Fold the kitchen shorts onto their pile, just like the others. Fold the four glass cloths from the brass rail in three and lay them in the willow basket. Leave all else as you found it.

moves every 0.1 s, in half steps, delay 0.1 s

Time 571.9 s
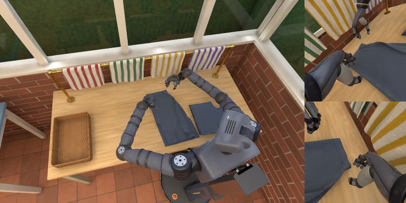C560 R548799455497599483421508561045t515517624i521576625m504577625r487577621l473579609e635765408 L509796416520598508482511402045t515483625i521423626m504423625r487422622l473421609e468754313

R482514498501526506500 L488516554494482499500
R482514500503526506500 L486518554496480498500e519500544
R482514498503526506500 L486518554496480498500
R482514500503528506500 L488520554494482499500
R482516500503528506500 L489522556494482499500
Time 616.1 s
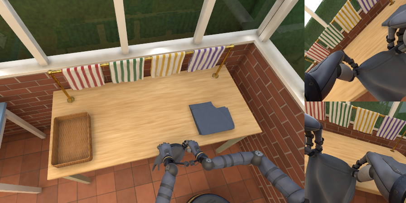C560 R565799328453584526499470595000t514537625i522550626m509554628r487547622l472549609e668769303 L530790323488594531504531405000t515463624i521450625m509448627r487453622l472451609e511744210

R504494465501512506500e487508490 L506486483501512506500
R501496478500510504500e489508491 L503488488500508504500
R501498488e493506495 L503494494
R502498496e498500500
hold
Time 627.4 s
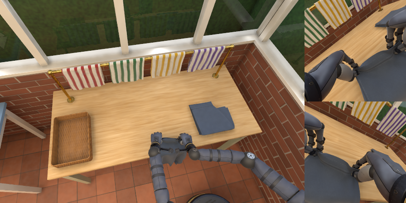C560 R559808345479596520502480598000t514538625i522550626m509554628r487547622l472549609e649758299 L524807346516597519495520402000t515463624i521450625m509448627r487453622l472451609e527751237

hold
hold
B501500500
B508500499
B520500497
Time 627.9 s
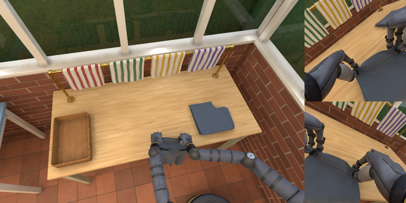C560 R559807345479596520502480598000t514538625i522550626m509554628r487547622l472549609e649758300 L523806347515597519495520402000t515463624i521450625m509448627r487453622l472451609e527751238

B534500495
B546500494
B554500493
B558500492
B557499492
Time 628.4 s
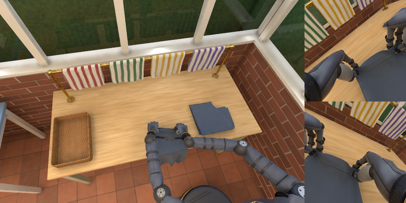C560 R552808370479596520504480598000t514538624i522550626m509554628r487547622l472549609e641758322 L516807372516597518493520402000t515463624i521450625m509448627r487453622l472451609e518751263

B552500493
B543500495
B531500496
B516500497
hold
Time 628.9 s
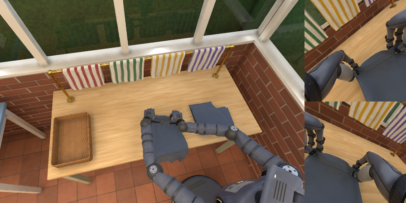C560 R547809391480596520506481598000t514538624i522550626m509554628r487547622l472549609e635758341 L511808394517597517491519402000t515463624i521450625m509448627r487453622l472451609e511751284

R503494494502500500500
hold
hold
hold
hold
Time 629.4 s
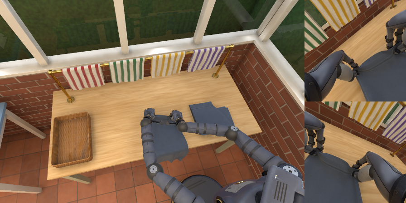C560 R547808390480596521506480598000t514538624i522550626m509554628r487547622l472549609e635758340 L511807393516597518491519402000t515463624i521450625m509448627r487453622l472451609e511751283

hold
hold
hold
hold
hold
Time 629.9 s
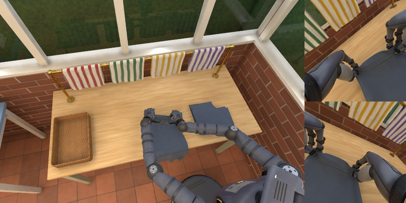C560 R547808390480596521506480598000t514538624i522550626m509554628r487547622l472549609e635758340 L511807393516597518491520402000t515463624i521450625m509448627r487453622l472451609e511751283

hold
hold
hold
hold
B505500500
B516500500
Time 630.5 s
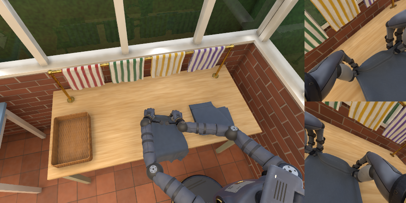C560 R547808390480596521506480598000t514538624i522550626m509554628r487547622l472549609e635758341 L511807393516597518491520402000t515463624i521450625m509448627r487453622l472451609e511751284

B530500500
B543500500
B552500500
B557500500
B558500500
